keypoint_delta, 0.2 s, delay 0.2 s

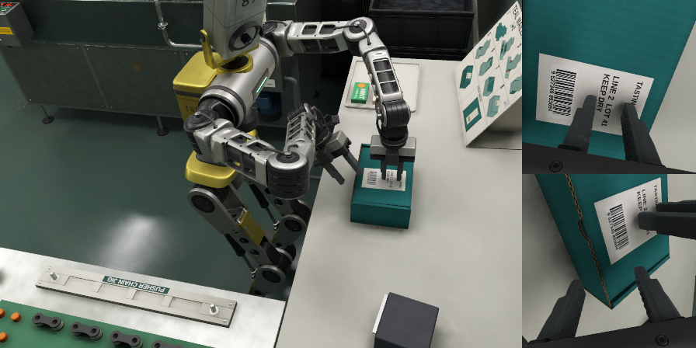R 134 958 935, 56 77 -32, 75 -63 -21, 54. L 247 973 939, 3 100 -1, 97 -3 -25, 28. Base. Camera 1072, -8 70 71, 99 11 0

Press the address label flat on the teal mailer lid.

R503456408415522546449566535 L457500512513497496513502497 B500500500
